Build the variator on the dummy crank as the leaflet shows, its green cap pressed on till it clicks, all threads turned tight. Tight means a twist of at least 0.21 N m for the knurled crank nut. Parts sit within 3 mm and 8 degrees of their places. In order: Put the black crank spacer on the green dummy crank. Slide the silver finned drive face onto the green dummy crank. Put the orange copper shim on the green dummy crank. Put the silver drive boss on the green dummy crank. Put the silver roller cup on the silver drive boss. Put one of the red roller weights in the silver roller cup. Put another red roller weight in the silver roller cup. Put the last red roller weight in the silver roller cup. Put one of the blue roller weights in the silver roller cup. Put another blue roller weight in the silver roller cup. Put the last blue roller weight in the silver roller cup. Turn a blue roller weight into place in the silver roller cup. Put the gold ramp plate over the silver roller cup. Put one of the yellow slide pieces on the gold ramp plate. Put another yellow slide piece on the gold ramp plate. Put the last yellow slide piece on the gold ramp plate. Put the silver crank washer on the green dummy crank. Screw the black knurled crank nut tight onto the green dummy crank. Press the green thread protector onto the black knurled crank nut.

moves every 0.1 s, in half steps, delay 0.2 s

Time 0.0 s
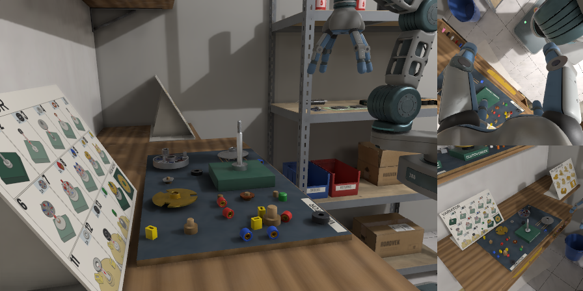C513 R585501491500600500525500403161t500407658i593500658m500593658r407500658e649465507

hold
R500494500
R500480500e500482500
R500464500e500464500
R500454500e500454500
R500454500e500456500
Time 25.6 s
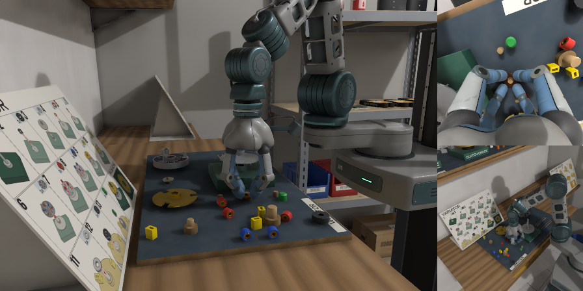C513 R512563416500600500423500436021t500480656i520500656m500519655r480500655e555452452

Rt500496502i504500502m500504502r496500502
Rt500508496i487500494m500487494r513500494
Rt500518490i473500483m500472483r528500483
Ri474500484
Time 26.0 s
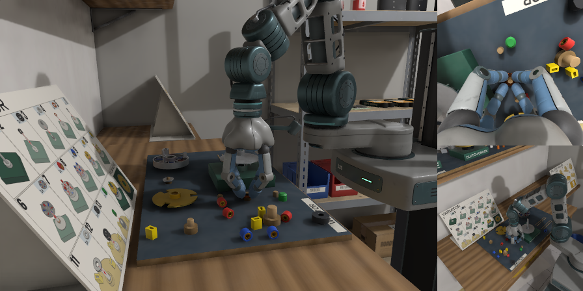C513 R512563416500600500423500436018t500481656i518500656m500518656r481500656e555452452

Rt500516491i475500484m500475484r525500484
Ri474500483m500475483r526500483
Rt500517491m500474483
Rt500517490i473500482m500473482r527500482
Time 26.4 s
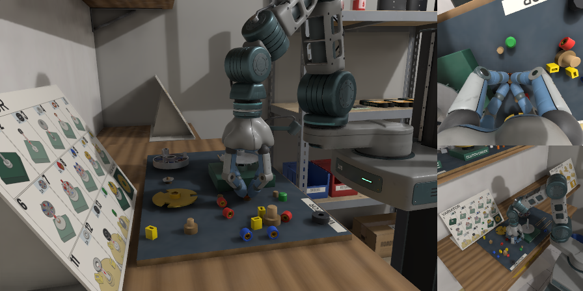C513 R512563416500600500423500436011t500484655i515500655m500514655r485500655e555452452

Rm500473481
R500498500t500518489i472500480m500472480r529500480
R500484500t500519489i471500480m500471480
R499466503
R498438513500506500500
R498416524499514498500
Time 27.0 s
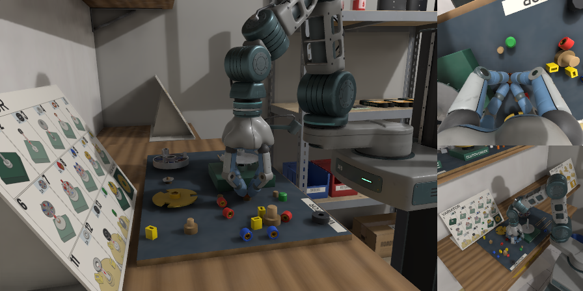C513 R512562416500600500423500436011t500484655i515500655m500514655r485500655e555452452

R497402536499522498500e542494554
R498396545502530499500
R496396553502534499500
R495404560502534499500
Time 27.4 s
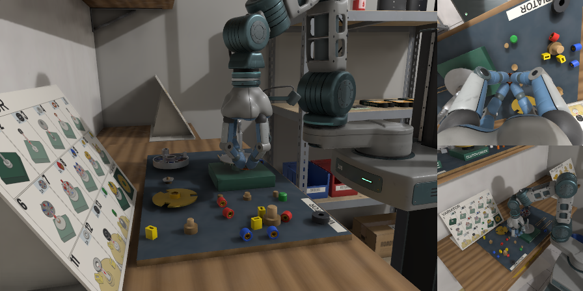C513 R512545420500600500417500444011t500484655i515500655m500514655r485500655e563450461

R494430575502532499500
R494458586502528499500
R494482579500520500500
R495498560500512500500
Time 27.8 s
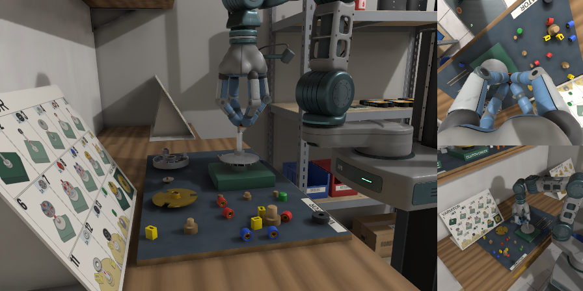C513 R511526433500600500406500465011t500484655i515500655m500514655r485500655e572450470

R497506536
R498506517
R498504505
hold
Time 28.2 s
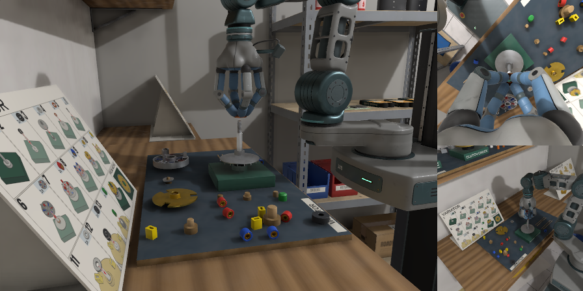C513 R510524446500600500403500475011t500484655i515500655m500514655r485500655e576451474

hold
hold
hold
R500502500
R499508498
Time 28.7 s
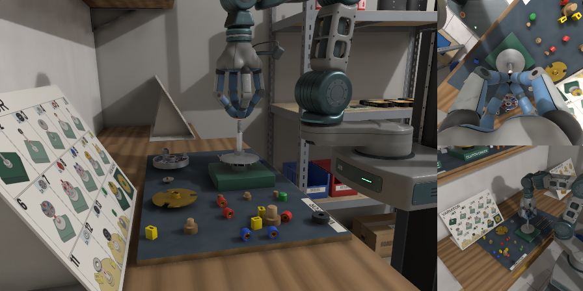C513 R510525447500600500403500475011t500484655i515500655m500514655r485500655e576451474

R499518498
R499528498
R500540500
R501548502
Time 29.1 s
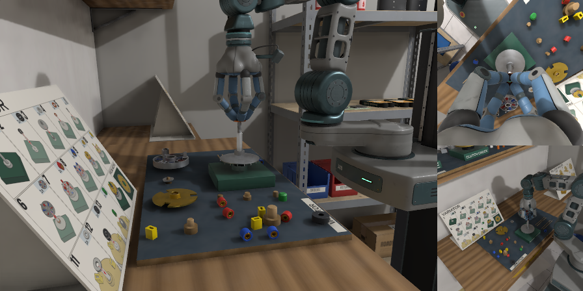C513 R510528447500600500403500475011t500484655i515500655m500514655r485500655e575451474

R500552500
R500552500
R501548502
R501542502
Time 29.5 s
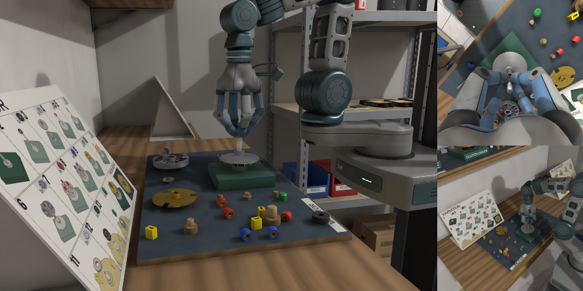C513 R510537447500600500403500474011t500484655i515500655m500514655r485500655e573450473

R500530500
R500518500
hold
hold
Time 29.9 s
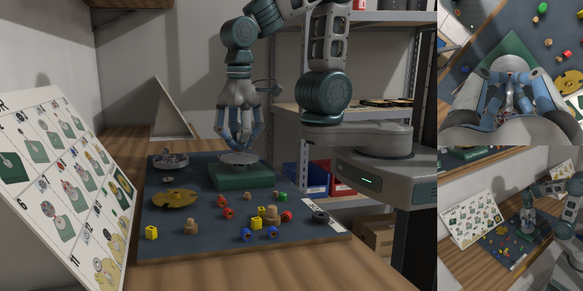C513 R510546447500600500403500474011t500484655i515500655m500514655r485500655e570450472

Rm500472480
Rt500512493i480500487m500480487r521500487
Rt500500499i497500497m500498497r504500497
Rt500491502i510500502m500511502r491500502
Rt500490503i512500503m500513503r489500503
Rt500489504i514500504m500515504r487500504
R498500501m500507502r489500503
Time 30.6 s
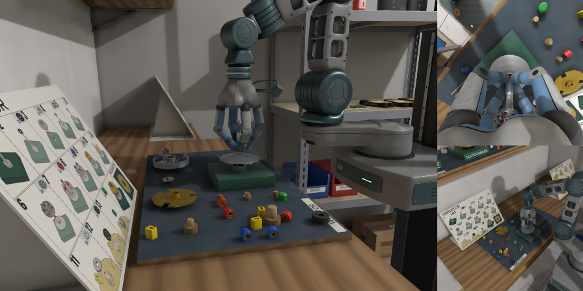C513 R510546447500600500403500475012t500483654i515500654m500514654r484500654e570450472

R500484500t500499501i502500501m500502501r497500501
R500464500t500501500i499500500m500499500r501500500
R500438500
R498420501
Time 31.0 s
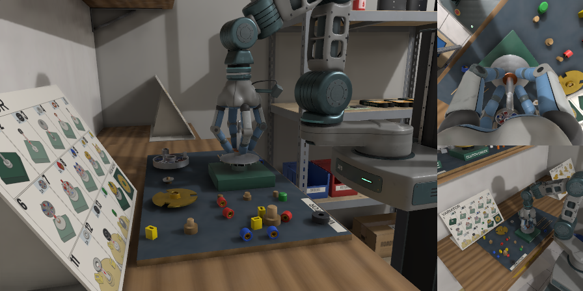C513 R510545447500600500403500475036t500472658i528500658m500527658r471500658e570450472

R488414511500502500500
R474424524500504500500i499500500
R450454549501510497500
R426488572501514497500
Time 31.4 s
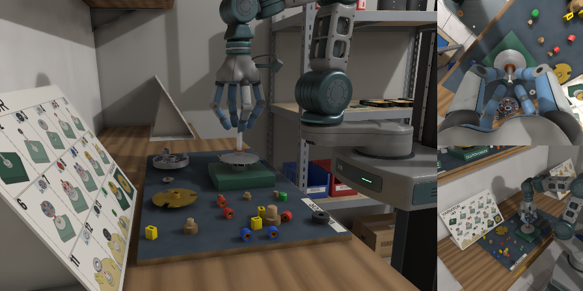C513 R509529448499600500403499475034t500473658i527500658m500527658r474500658e575451474

R413514582500518500500
R416526582501522502500
R420540578501526502500
R422550574501526502500
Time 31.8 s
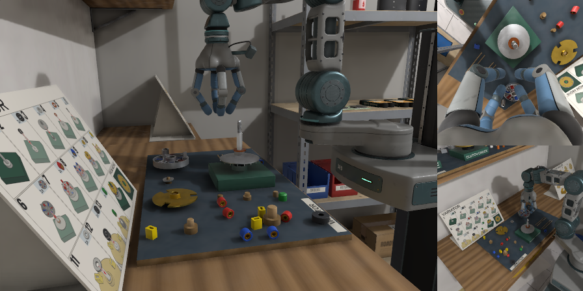C513 R497524459501600500402501482034t500474658i526500658m500527658r474500658e565450474

R422556574501526502500
R423558576501526502500
R425558575501526502500
R424558573501524502500
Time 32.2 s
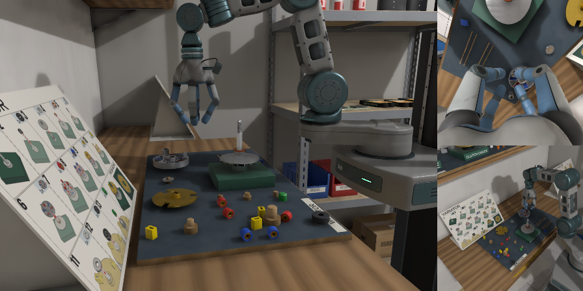C513 R478534477501600500400501503034t500474658i526500658m500527658r474500658e548453477

R427558569502520503500
R433556564502518503500
R446548551501512502500
R463540537501508502500
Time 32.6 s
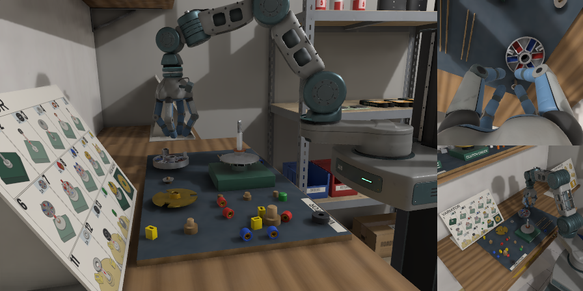C513 R463546492501600500402501520034t500474658i526500658m500527658r474500658e531462483

R481528520
R492516507
R497508502
hold
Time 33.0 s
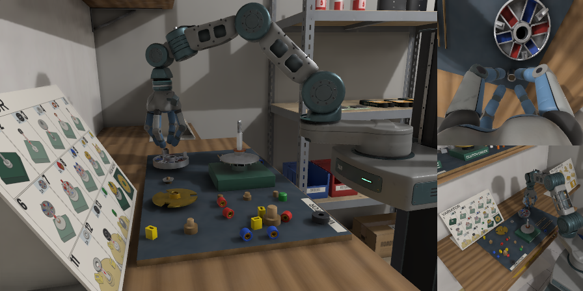C513 R454555501501600500404501526034t500474658i526500658m500527658r474500658e522470487

hold
hold
hold
R499512498
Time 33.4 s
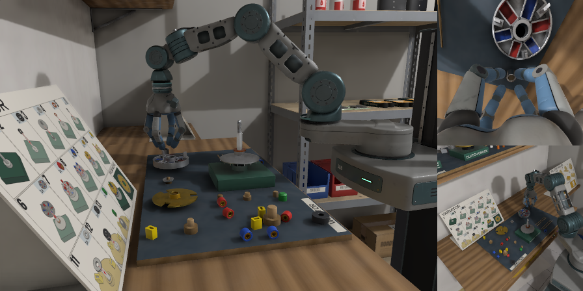C513 R454556501500600501404500526034t500474658i526500658m500527658r474500658e522470487

R498526497
R498530497
R499524498498500501500
R500512500
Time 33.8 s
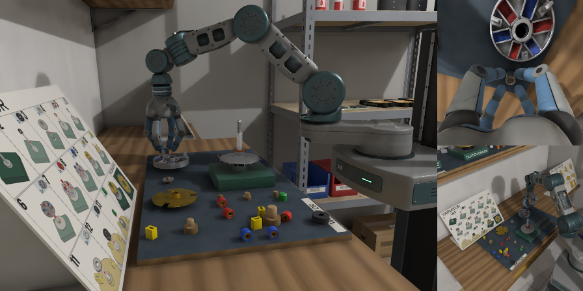C513 R454559501500600501404500526034t500474658i526500658m500527658r474500658e521471487

hold
hold
hold
Rt500507500i494500500m500495500r505500500
hold
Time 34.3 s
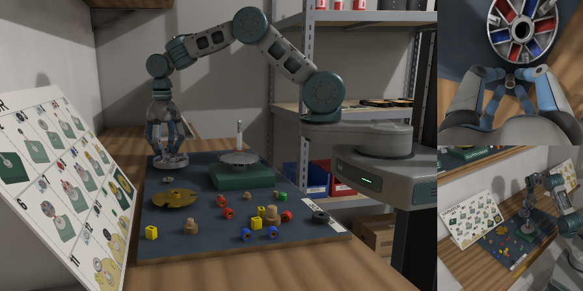C513 R453562500500600500404500526034t500474658i526500658m500527658r474500658e520472488

Rt500507500m500495500r506500500
Rt500507499i494500500m500494500r506500500
Rt500507500i494500500m500494500r506500500
Rt500506500i494500500m500494500r506500500
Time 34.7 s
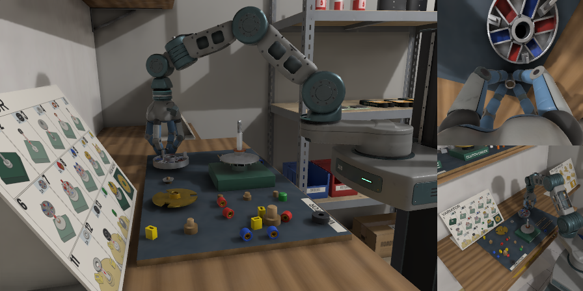C513 R454562500500600500404500526022t500481658i520500658m500522658r479500658e520472488

Rt500503498i497500498m500496498r504500498
Rt500506496i491500495m500490495r509500495
Rt500510493i485500491m500485491r515500491
Rt500511494i484500491m500483491r516500491
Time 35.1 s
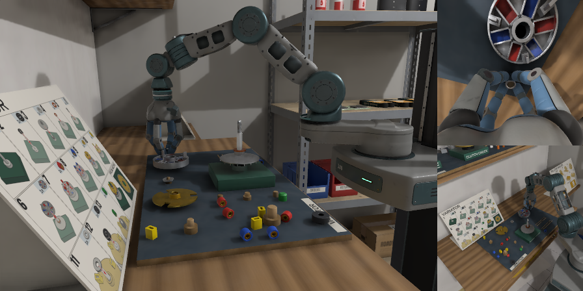C513 R454562500500600500404500526017t500484659i518500659m500520659r481500659e520472488

Ri485500492r515500492
Rm500484492
R500492500
R500478500
R510460490500498500500
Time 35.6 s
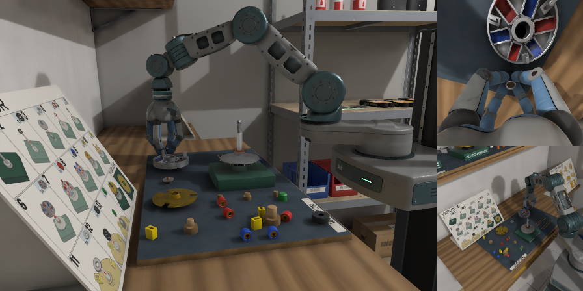C513 R454562500500600500404500526016t500485657i517500657m500519658r483500657e520472488

R528446473500494500500
R549442454500490500500e554450481
R566448437500486500500e567446476
R574454432499482498500
